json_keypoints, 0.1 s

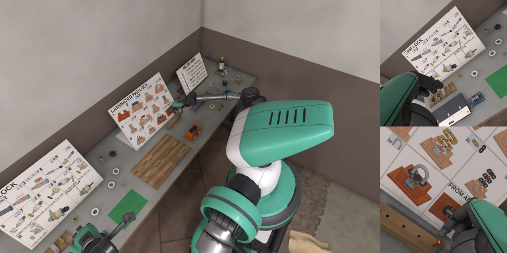R 655 -302 48, 3 -2 -100, 100 0 3, 6, tips 15 32 124, 16 62 126, 6 44 74, -10 40 66, -21 39 59. L 328 498 381, 0 0 -100, -100 0 0, 96, tips 15 12 123, 21 -106 124, 4 -106 125, -13 -107 122, -28 -104 102. Base. Camera 12 469 1127, 37 -52 -77, -82 -57 0
{"right": {"points": [651.3, -299.9, 167.8, 642.4, -301.9, 47.5, 668.0, -301.8, 48.3], "thumb": [14.8, 32.0, 124.3], "index": [15.7, 61.6, 125.5], "middle": [6.4, 43.6, 74.0], "ring": [-9.8, 39.9, 65.9], "little": [-20.9, 38.8, 59.5]}, "left": {"points": [328.1, 497.7, 501.2, 270.0, 497.9, 381.2, 386.0, 497.8, 381.1], "thumb": [15.0, 12.0, 123.1], "index": [21.1, -105.7, 124.2], "middle": [4.0, -106.2, 125.3], "ring": [-12.5, -106.9, 121.5], "little": [-28.2, -104.4, 102.2]}, "base": [0.0, 0.0, 0.000]}

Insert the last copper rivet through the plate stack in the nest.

{"right": {"points": [651.2, -299.9, 164.5, 642.5, -301.8, 44.1, 668.3, -301.7, 45.0], "thumb": [14.9, 32.5, 124.3], "index": [15.5, 61.2, 125.5], "middle": [6.4, 44.1, 73.5], "ring": [-9.9, 39.8, 65.9], "little": [-20.6, 38.9, 59.5]}, "left": {"points": [327.7, 497.8, 501.2, 269.6, 498.0, 381.3, 385.6, 497.9, 381.2]}, "base": [-0.1, 0.1, 0.000]}
